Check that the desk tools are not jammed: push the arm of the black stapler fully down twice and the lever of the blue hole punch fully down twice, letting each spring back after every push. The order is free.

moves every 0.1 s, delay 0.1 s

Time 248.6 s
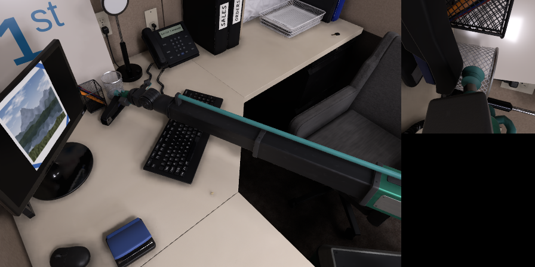C548 R415685473416526548463408486040e477672437

R520464488
R526467485
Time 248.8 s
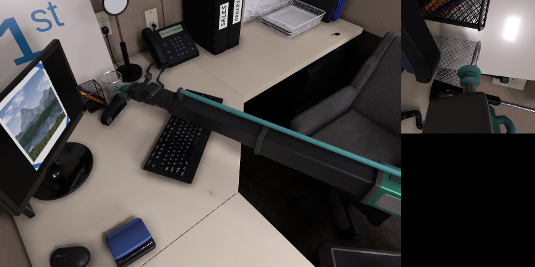C548 R419676471416526548463408486040e482661434

R529472483
R525481485
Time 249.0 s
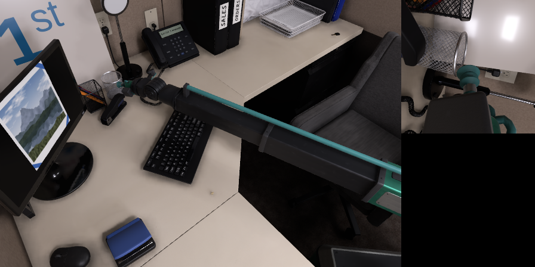C548 R425668467416526548463408485040e489656431

R518487489
R509494495
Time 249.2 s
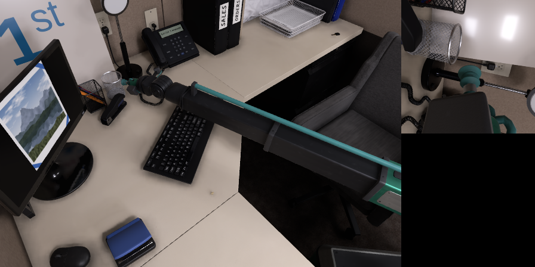C548 R430664464416526548463408486040e493653428

hold
R500501500
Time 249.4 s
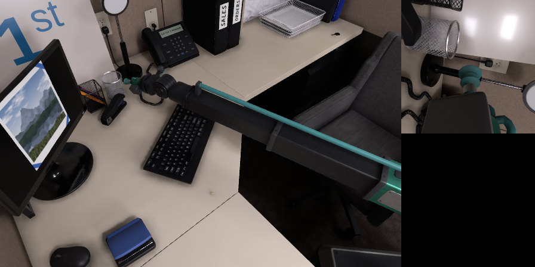C548 R432664463416526548463408486040e494653428

hold
hold
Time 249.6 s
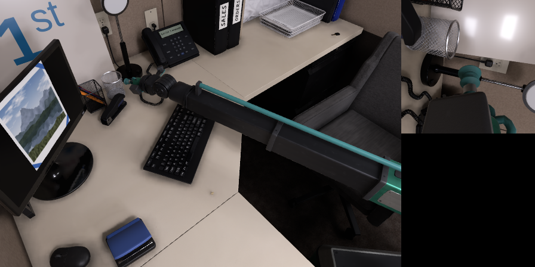C548 R432664463416526548463408486040e494653428

hold
hold
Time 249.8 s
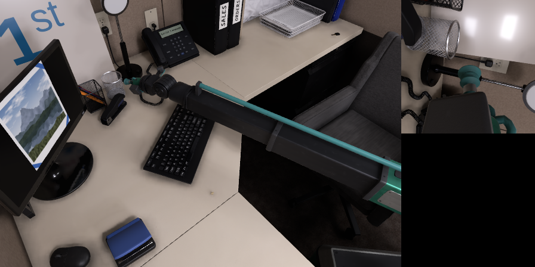C548 R432664463416526548463408486040e494653428

hold
R500500500
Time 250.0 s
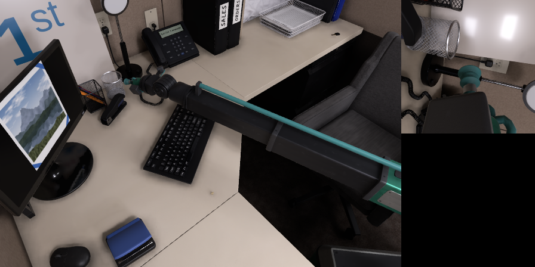C548 R432664463416526548463408486040e494653428

hold
hold
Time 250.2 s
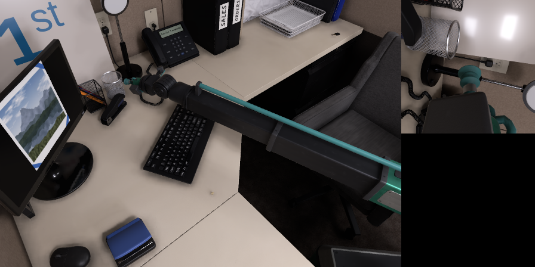C548 R432664463416526548463408486040e494653428

done
